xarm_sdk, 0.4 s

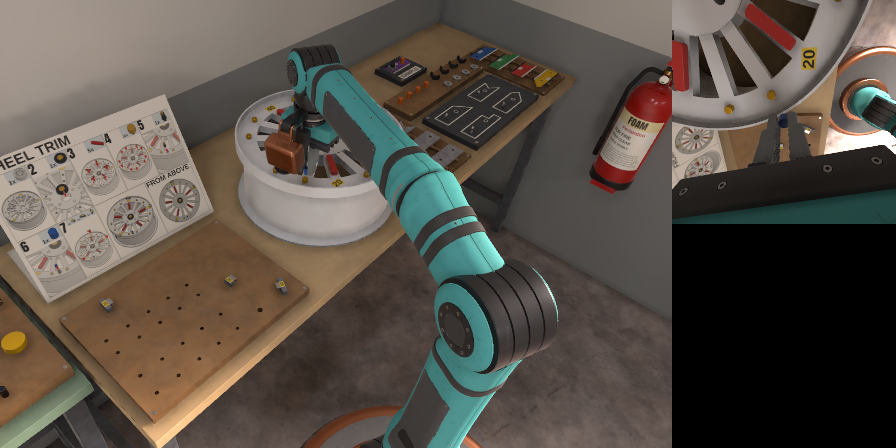R 541 -150 215, 1 1 -100, -95 -30 -2, 12. Base. Camera -105 459 919, 48 -53 -70, -69 -72 8
arm.set_servo_cartesian([541.2, -149.6, 214.8, -179.1, 0.6, -72.4])
arm.set_gripper_position(89)
base.move(0.0, 0.0, 0.0)

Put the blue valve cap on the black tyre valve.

arm.set_servo_cartesian([506.2, -274.8, 234.1, -179.7, 0.0, -58.8])
arm.set_gripper_position(0)
base.move(0.1, 0.0, 0.0)
